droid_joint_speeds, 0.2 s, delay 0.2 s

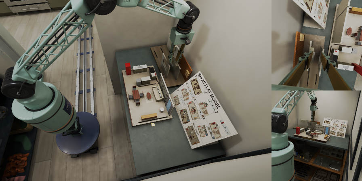R joints -2 52 62 -1 66 96, 1015 29 223, 0 -1 -100, -100 7 0, 40. Torso joints 176. Base. Camera 540 -605 949, 14 52 -84, 96 -28 -1

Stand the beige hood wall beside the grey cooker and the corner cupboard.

[-0.02, 0.07, -0.11, 0.00, 0.04, 0.02, 0.77, 0.000, 0.000, 0.000, 0.00]
